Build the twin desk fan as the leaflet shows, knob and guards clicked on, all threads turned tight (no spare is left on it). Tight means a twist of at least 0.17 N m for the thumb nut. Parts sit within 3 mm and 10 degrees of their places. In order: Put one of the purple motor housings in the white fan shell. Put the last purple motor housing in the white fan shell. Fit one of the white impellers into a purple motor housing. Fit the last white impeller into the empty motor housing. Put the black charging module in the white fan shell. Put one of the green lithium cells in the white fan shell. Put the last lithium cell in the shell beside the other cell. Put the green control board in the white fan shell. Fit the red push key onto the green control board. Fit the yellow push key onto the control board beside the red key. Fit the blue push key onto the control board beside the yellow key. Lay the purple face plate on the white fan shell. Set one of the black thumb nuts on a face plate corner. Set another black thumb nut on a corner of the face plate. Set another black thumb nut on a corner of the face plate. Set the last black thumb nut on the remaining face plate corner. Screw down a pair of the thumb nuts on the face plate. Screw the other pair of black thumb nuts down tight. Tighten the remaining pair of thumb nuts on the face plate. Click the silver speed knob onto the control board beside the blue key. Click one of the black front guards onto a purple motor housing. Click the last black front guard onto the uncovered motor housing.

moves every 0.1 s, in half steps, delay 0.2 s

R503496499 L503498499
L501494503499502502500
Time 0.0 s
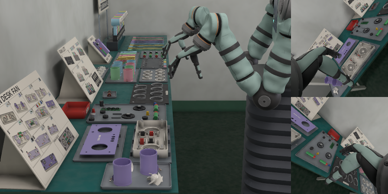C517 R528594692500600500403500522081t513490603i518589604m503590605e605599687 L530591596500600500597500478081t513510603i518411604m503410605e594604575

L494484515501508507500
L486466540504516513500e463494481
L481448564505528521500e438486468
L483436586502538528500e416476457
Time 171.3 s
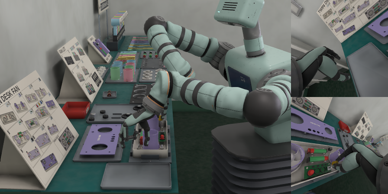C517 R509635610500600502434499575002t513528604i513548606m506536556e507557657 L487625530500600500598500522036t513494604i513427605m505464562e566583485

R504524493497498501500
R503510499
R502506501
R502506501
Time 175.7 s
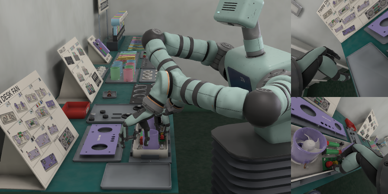C517 R510647605501600501432500574009t514524604i512554606m506537557e504568648 L487625530500600500598500522036t513494604i513427605m505464562e566583485

R504480502t499497501
R503460504500502500500
R501438516502508501500t499500500m500500502
R501424534502518501500i500501500m500499503
R499438564500536500500
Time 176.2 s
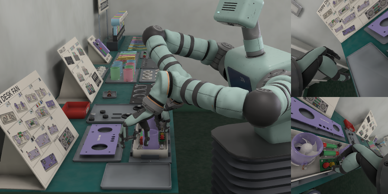C517 R510641606500600501433500575012t513521605i512554606m506537557e505565649 L487625530500600500598500522036t513494604i513427605m505464562e566583485

R497464593500552500500m499500502
R495484612500562500500m499500502e491510601
R494494621502568501500e495520610
R496498626503570499500m500501501
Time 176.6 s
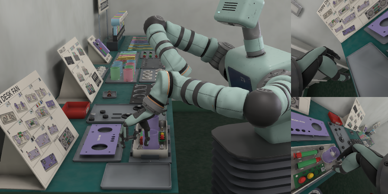C517 R509630621500600500458500591010t513523605i513555606m505536560e506557662 L487625530500600500598500522036t513494604i513427605m505464562e566583485

R497500624503570499500m500501501
R497506624502570501500
R497512624503570499500
R497522624503570499500
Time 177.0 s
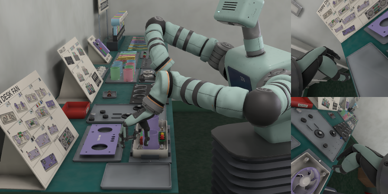C517 R508631651500600499516500599011t513523605i513556606m505536562e510562695 L487625530500600500598500522036t513494604i513427605m505464562e566583485

R497528624502570501500
R497530624502570501500
R497532624503570499500
R497532624503570499500
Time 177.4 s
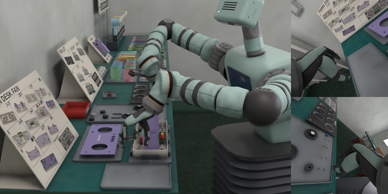C517 R507636675500600499558500581011t513523605i513556606m505536562e521567714 L487625530500600500598500522036t513494604i513427605m505464562e566583485

R498530623504568502500
R498530618504566502500
R497530606502560501500
R500524579502544501500
